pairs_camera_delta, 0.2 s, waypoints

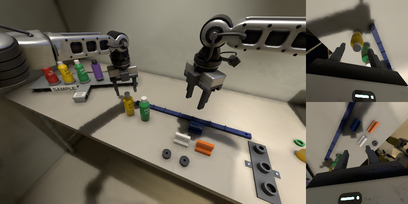R 144 -7 419, 0 74 67, 41 61 -67, 52. L -121 -51 555, 0 74 67, 93 -25 27, 68. Base. Head 0 42. Camera 486, 0 -74 -67

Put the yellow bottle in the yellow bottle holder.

R: position x=+0 y=+0 z=+0 | L: position x=+0 y=+30 z=+26 rotation rx=+0.0 ry=+0.0 rz=+0.0 | base forward=+0 left=+0 turn_left=+0.0
